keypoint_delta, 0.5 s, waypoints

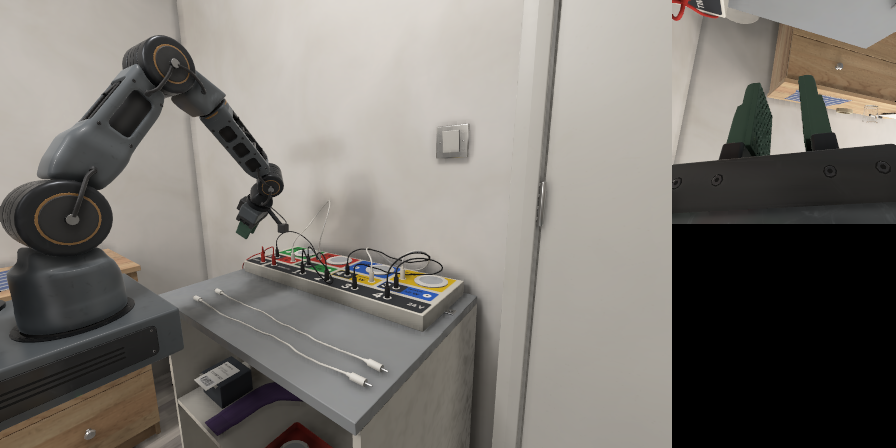R -274 179 908, -51 78 36, -28 25 -93, 26. Base. Camera 1140, -1 18 98, 100 3 0

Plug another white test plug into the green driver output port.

R459526448486465527462454536 B500500500
